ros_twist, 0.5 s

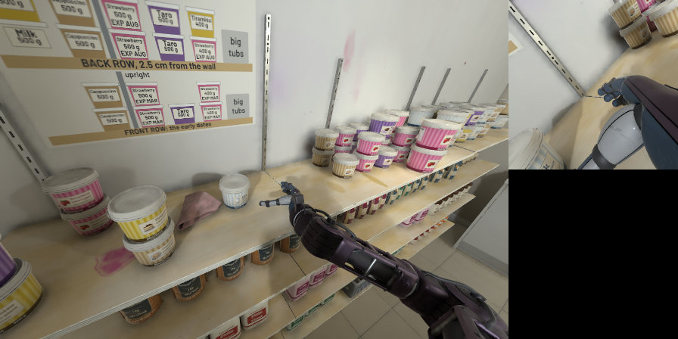R 546 -156 1381, 74 64 -22, 66 -75 1, 81, tips 13 -20 99, 18 98 99, 4 99 100, -11 99 97, -24 96 80. Base. Head -11 28. Camera 140 -21 1688, 87 -17 -47, -19 -98 0

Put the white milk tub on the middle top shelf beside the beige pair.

twist: {linear: {x: -0.010, y: 0.079, z: -0.010}, angular: {x: 0.03, y: -0.01, z: 0.08}}
gripper: {position: 0.081}
thumb: {thumb_x: 0.000, thumb_y: 0.000, thumb_z: 0.000}
index: {index_x: 0.000, index_y: 0.000, index_z: 0.000}
middle: {middle_x: 0.000, middle_y: 0.000, middle_z: 0.000}
ring: {ring_x: 0.000, ring_y: 0.000, ring_z: 0.000}
little: {little_x: 0.000, little_y: 0.000, little_z: 0.000}
cmd_vel: {linear: {x: 0.000, y: 0.000}, angular: {z: 0.000}}
head: {pan: 0.00, tilt: 0.00}
